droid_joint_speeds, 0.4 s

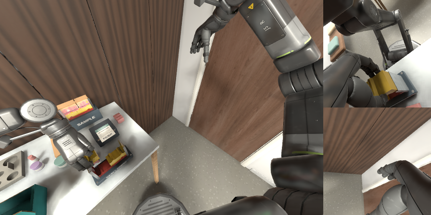R joints 108 49 -65 86 -104 98 -147, 524 -295 1283, 0 0 -100, 100 0 0, 96, tips 15 -12 123, 21 106 124, 4 106 125, -13 107 122, -28 104 102. L joints 105 61 -109 116 125 -81 -101, 313 226 1004, 14 -1 -99, 85 52 12, 38, tips 15 -22 124, 23 -75 125, 5 -75 125, -10 -43 56, -22 -42 51. Torso joints 336. Base. Camera 80 -20 1433, 71 -18 -68, -24 -97 0

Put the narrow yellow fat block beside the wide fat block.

[0.00, 0.00, 0.00, 0.00, 0.00, 0.00, 0.00, 0.00, 0.000, 0.000, 0.000, 0.000, 0.000, 0.000, 0.000, 0.000, 0.000, 0.000, 0.000, 0.000, 0.000, 0.000, 0.000, -0.02, -0.07, 0.01, 0.00, 0.00, 0.03, 0.03, 0.76, 0.000, 0.000, 0.000, 0.000, 0.000, 0.000, 0.000, 0.000, 0.000, 0.000, 0.000, 0.000, 0.000, 0.000, 0.000, 0.000, 0.000, 0.000, 0.000]
